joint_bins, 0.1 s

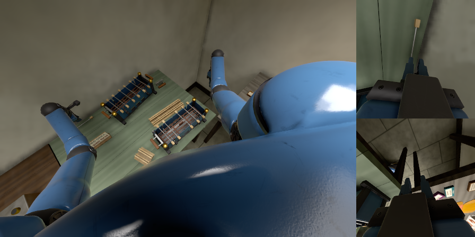R joints 32 45 47 -7 -101 -39, 545 -536 93, -20 -2 -98, 11 -99 0, 27. L joints 20 37 60 -1 -77 92, 682 441 92, 32 13 -94, 87 35 34, 14. Torso joints 705. Base. Camera 86 -26 810, 39 -18 -90, -42 -91 0

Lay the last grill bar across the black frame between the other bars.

128 128 128 128 128 128 74 128 130 120 128 135 128 39 128 128 128 128
